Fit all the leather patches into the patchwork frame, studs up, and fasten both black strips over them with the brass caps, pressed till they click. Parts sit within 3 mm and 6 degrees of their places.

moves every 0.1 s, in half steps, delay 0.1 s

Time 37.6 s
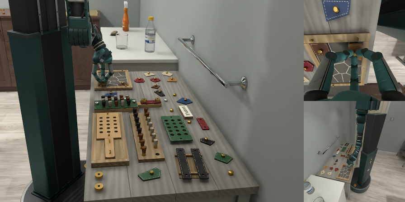C526 R446635587500600499408500539008t500488651i511506652m490506652e434566529

R500508500i492497496m507498497
R498506499i492497496m507498497
R498504496t500503499i492497496m507498497
R496502495i492497496m507498497
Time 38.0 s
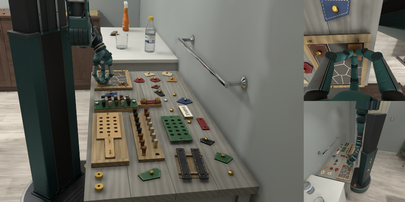C526 R446637586500600500408500539008t500488651i511506652m490506652e434566529

R496502495i492497496m507498497
Ri492497496m507498497
Ri492497496m507498497
Ri492497496m507498497
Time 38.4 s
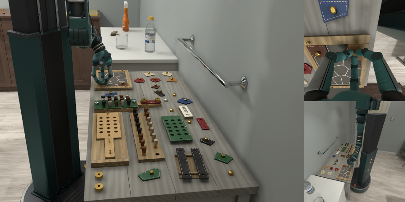C526 R445637586500600500408500539009t500488652i511507652m489506652e434566528

Ri492497496m507498497
Ri492497496m507498497
Ri492497496m507498497
Ri494498497m506499498
R498500499t500501499i498499499m502500499
Rt500499500i501500500m499500500
R500498500t500498500i501501500m499501500
R500496500t500498500i502501500m498501500
R500494500t500497500i502501500m498501500
R500492500t500494500i505503500m495503500
R500486500t500491500i508505500m492505500
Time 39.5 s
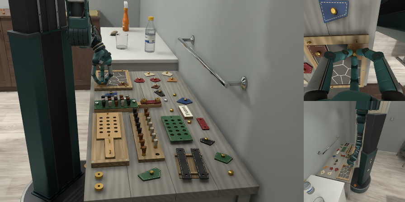C526 R445636586500600499408500539014t500485652i513508652m487507652e434566528

R502476501501502498500t500492500
R506458501505502499500t500495501
R515444498510504499500m497502501
R533446469508508498500t500499501
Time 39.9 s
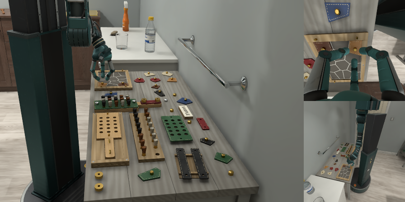C526 R446629586500600502408499539031t500476652i521512652m480512652e434566527

R549460438505514496500
R548488412498516499500
R539516404491514504500
R527538425491510504500
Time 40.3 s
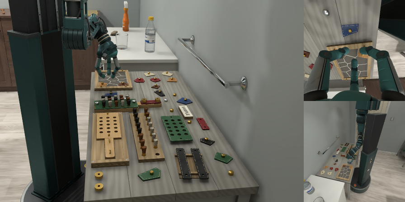C526 R455623572501600504412499548032t500476653i521512652m479512653e434565514

R518550455495508501500
R510544480
R504530493498502499500
R501514498
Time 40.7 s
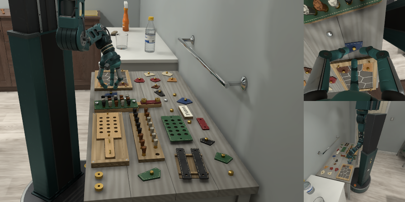C526 R458632563499600500415499552032t500476653i521512652m479512653e431564508

hold
hold
hold
hold
hold
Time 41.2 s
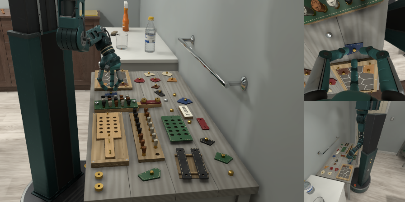C526 R458633563500600500415500552032t500476653i521512652m479512653e431564508

hold
R500512500t500506500i497498501m505497500
R500524500
R498526499t500506500i496498501
R500524500t500506500i495497500m505497500
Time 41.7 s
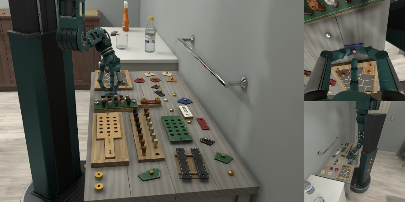C526 R458636563500600500415500552026t500480653i519511653m481511653e432565509

R500518500t500506500i495497500m505497500
R500512500t500506500i494497500m505497500
Rt500506500i495497500m505497500
Rt500501500i495497500m505497500
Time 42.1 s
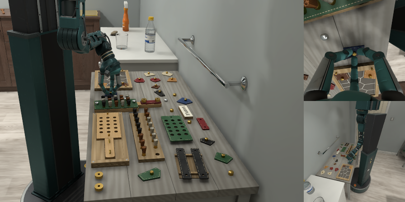C526 R458639563500600500415500552012t500487653i513508653m487507653e432565510

Ri495497500m505497500
R498504499t500504498i496498498m504498498
Rt500509496i492496495m507496495
Rt500513494i488493492m511493492
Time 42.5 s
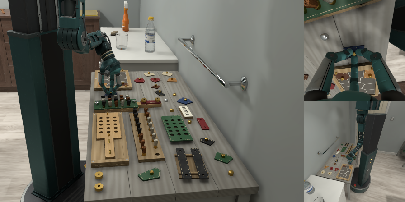C526 R458639563500600500415500552009t500487653i511506654m490506653e432565510

Rm512493492
Ri488493493
Rt500510495i489493493m511493493
R500500500t500509496i490494494m510494494
R500498500t500508496i491494495m509494495
R500490500i492495495m509494495
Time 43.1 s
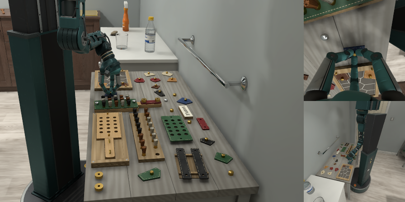C526 R458639563500600500415500552007t500489652i511506652m490506652e432565510

R500476500m508495495
R500456504500496500500t500507497
R502442515500488500500i492495496m508495496
R506436541500470500500m507495496
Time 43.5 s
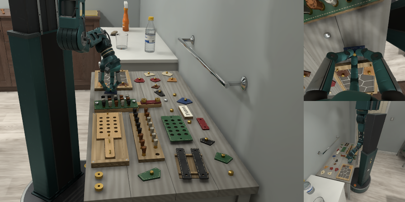C526 R458634563500600500414500552007t500489653i511506652m490506652e432565509

R508442568500452500500
R510464588500438500500i493495496m507495496
R511484598500432500500i493495496m507495496
R512496601500428500500i493495496m507495496
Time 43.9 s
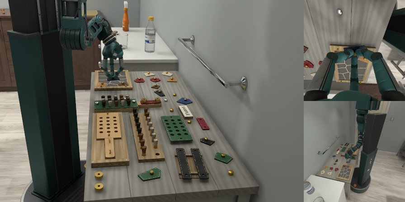C526 R460623576500600500403500522007t500489653i511506652m490506652e433565515

R511500598500428500500i493495496m507495496
R511500598502428501500
R511500598502428501500
R513500599503428499500
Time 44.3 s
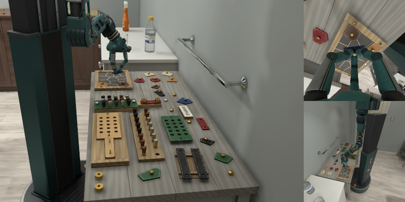C526 R462622597500600499405499470007t500489653i511506652m490506652e435566527

R513504599503428499500
R510514595502432501500
R511524586502438501500
R508538563502454501500
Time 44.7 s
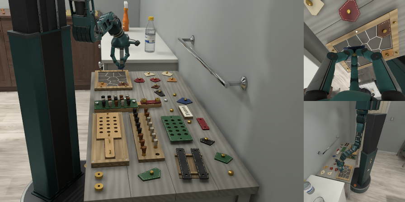C526 R465624620500600499436499423007t500489653i511506652m490506652e439563545

R503548537502472501500
R501544514502486501500
R501530503
R498514499
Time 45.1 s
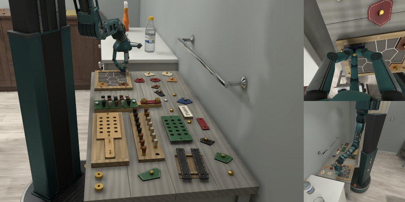C526 R466632628500600499452499412007t500489653i511506652m490506652e441562550

Ri493495496m507495496
Ri493495496m507495496
Ri493495496m507495496
Ri493495496m507495496
Ri493495496m507495496
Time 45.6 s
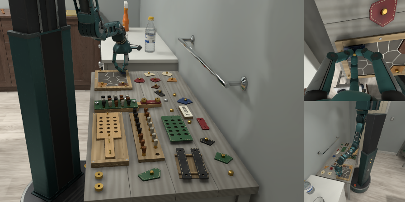C526 R466634628500600500452500412007t500489653i511506652m490506652e441562550

Ri493495496m507495496
Ri493494496m507495496
Ri493494496m506494496
Ri493494496m506494496
Ri493494496m506494496
R500502500i493494496m506494496
R499502497i493494496m506494496
R498504496i493494496m506494496
R498504496i493494496m506494496
R497506498i493494496m506494496
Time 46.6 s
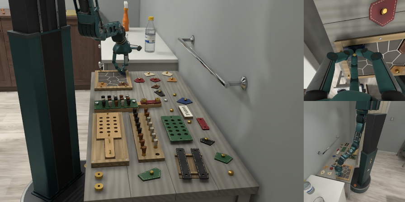C526 R466634627500600500452500412007t500489653i511506652m490506652e441562550

R498508499i493494496m506494496
R500510500i493494496m506494496
R502508501i493494496m506494496
R501504503i493494496m506494496
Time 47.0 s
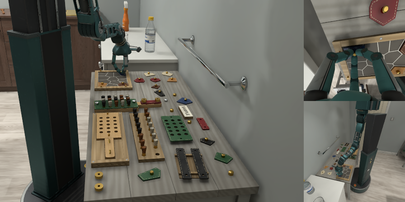C526 R465636627500600500452500412007t500489653i511506652m490506652e441562550

R502502504i493494496m506494496
R504502505i493494496m506494496
R505504503i493494496m506494496
Ri493494496m506494496
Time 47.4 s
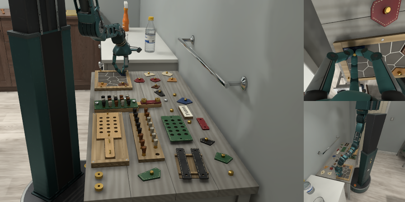C526 R466637628500600500452500412007t500489653i511506652m489506652e441562551

Ri493494496m507494496
Ri493494496m507494496
Ri493494496m507494496
Ri493494496m507494496
Ri493494496m507494496
Rt500505497i495496497m505496497
R500502500t500502499i498499499m502498499
Rt500499500i501500500m499500500
R500500500t500499500i501501500m499501500
Rt500498500i502501500m498501500
R500496500t500498500i502501500m498501500
R500492500t500493500i505503500m495503500
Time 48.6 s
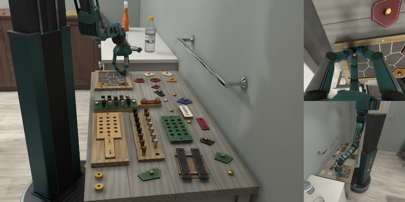C526 R466637628500600500452500412011t500487653i513507653m488507653e441562551

R501484498t500488500i509505500m491505500
R502474497t500490500
R509456489500504500500i505503500
R521444477500512500500
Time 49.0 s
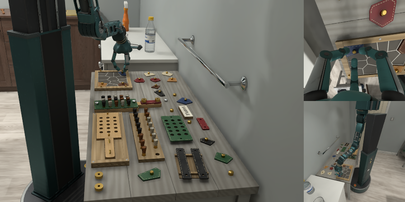C526 R466632628500600500452500412030t500476653i520512653m480512653e441562550

R545448452500526500500
R567464428500538500500
R579482412500546500500
R585494406498548499500
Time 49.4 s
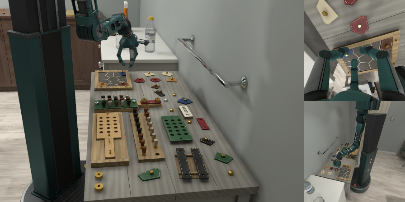C526 R477623616500600501434500425033t500475653i521512653m479512653e441564542

R585500406498548499500
R586500407498550499500
R587502405498550499500
R586502407498550499500
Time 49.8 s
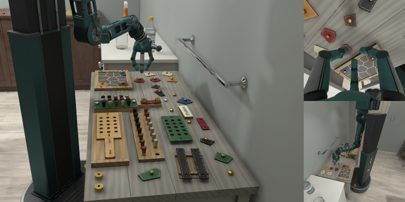C526 R495622596500600501412500453033t500475653i521512653m478512653e441565534

R584510408498548499500
R579518415498544499500
R561536434498534499500
R540548457498522499500
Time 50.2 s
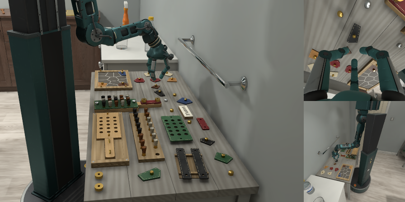C526 R512625577499600500401500485033t500475653i521512653m478512653e444565532

R521544480498512499500
R509530493
R501516498
hold
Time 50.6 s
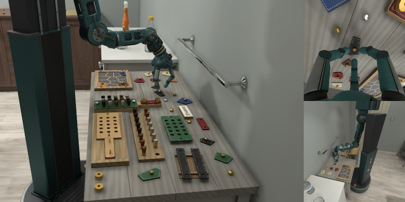C526 R516633573499600500400499492033t500475653i521512653m478512653e446565533

hold
hold
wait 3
R500512500t500506500i495497500m505497500
R498522499
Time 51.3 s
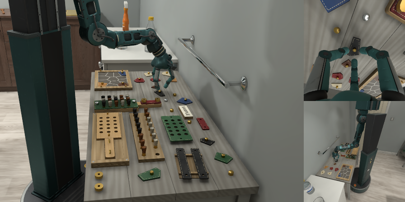C526 R516634573500600500400500492033t500475653i521512653m479512653e446565533

R498526499t500506500
R499524502t500506500i495497500m505497500
R502518501t500506500i495497500m505497500
R502512501t500506500i495497500m505497500
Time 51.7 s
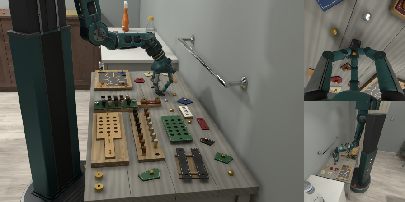C526 R516638573500600500400500492021t500482653i516509653m483510653e447565534

Rt500506500i495497500m505497500
Rt500505500i495497500m505497500
R498504499t500506500i500500499m505497500
Rt500504498i495497497m505497497
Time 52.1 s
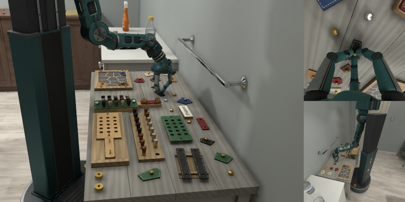C526 R516639573500600500400500492009t500488653i512507653m488507653e448564534

Rt500507495i490494494m509495494
Rt500509493i485491491m513493491
R497504498i486492492m512493492
Rt500509495i487493493
